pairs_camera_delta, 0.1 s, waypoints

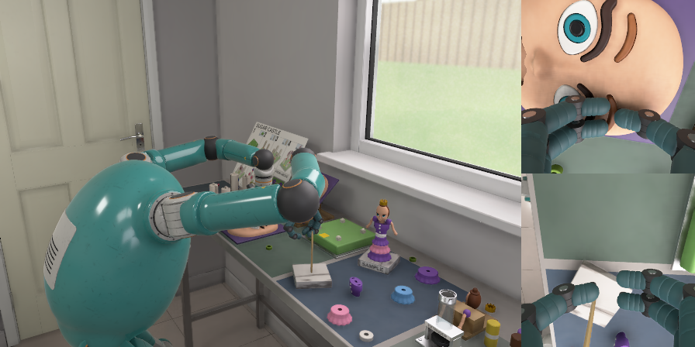R 124 187 1340, 2 96 29, 81 -18 56, 16, tips 0 -17 130, 12 16 131, -12 16 131. L 10 177 1606, 0 96 30, 79 -18 59, 4, tips 0 15 131, 12 -7 131, -12 -7 130. Base. Camera 675, -1 -95 -30

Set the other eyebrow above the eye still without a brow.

R: position x=+0 y=+0 z=+0 grip=+1 thumb thumb_x=+0 thumb_y=+0 thumb_z=+0 index index_x=+0 index_y=+0 index_z=+0 middle middle_x=+0 middle_y=+1 middle_z=+0 | L: position x=+0 y=+0 z=+0 rotation rx=+0.0 ry=+0.3 rz=+0.2 grip=-4 thumb thumb_x=+0 thumb_y=-2 thumb_z=-1 index index_x=+0 index_y=+1 index_z=+0 middle middle_x=+0 middle_y=+1 middle_z=+0 | base forward=+0 left=+0 turn_left=+0.0
